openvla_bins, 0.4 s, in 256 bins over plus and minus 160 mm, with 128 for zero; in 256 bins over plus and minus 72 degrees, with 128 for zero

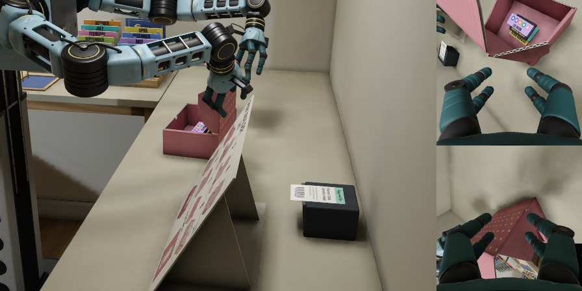R 26 -116 1503, 12 53 84, -70 65 -31, 55, tips 19 -36 131, 19 36 131, -19 36 131, -19 -36 131. L 89 -219 1753, -15 96 -22, -39 15 91, 55, tips 18 36 131, 19 -36 131, -19 -36 131, -19 36 131. Base. Camera 655, 3 -92 -39

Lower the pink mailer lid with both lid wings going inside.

117 122 144 128 128 128 127 128 128 128 128 128 128 128 128 128 128 128 128 110 132 120 128 128 128 127 128 128 128 128 128 128 128 128 128 128 128 128 128 128 128
